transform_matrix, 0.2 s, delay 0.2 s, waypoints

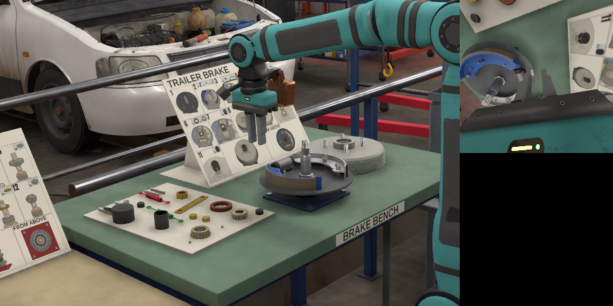R 588 -110 933, -1 -4 -100, 97 -25 0, 21. Camera -313 1446 1466, 51 -81 -30, -85 -52 -5
matrix: 0.248 0.969 -0.011 0.588 0.968 -0.248 -0.039 -0.110 -0.040 -0.001 -0.999 0.933; gripper: 0.021

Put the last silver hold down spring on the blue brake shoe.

matrix: 0.247 0.969 -0.009 0.646 0.969 -0.247 -0.030 -0.058 -0.031 -0.001 -1.000 0.933
